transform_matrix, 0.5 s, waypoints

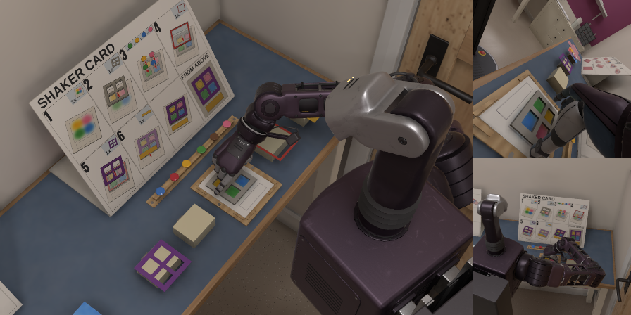R 443 -61 33, 20 5 -98, -26 97 0, 58, tips 13 -9 103, 13 86 105, 6 37 62, -8 33 55, -18 33 50. Base. Camera -141 367 1150, 45 -34 -82, -60 -80 0
matrix: -0.944 -0.261 0.203 0.443 -0.256 0.965 0.053 -0.061 -0.210 -0.002 -0.978 0.033; gripper: 0.058; thumb: 0.013 -0.009 0.103; index: 0.013 0.086 0.105; middle: 0.006 0.037 0.062; ring: -0.008 0.033 0.055; little: -0.018 0.033 0.050
base: 0.000 0.000 0.000

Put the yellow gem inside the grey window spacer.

matrix: -0.910 -0.263 0.320 0.524 -0.245 0.965 0.095 -0.018 -0.333 0.008 -0.943 0.030; gripper: 0.020; thumb: 0.014 0.018 0.090; index: 0.014 0.061 0.092; ring: -0.009 0.034 0.055; little: -0.018 0.033 0.049
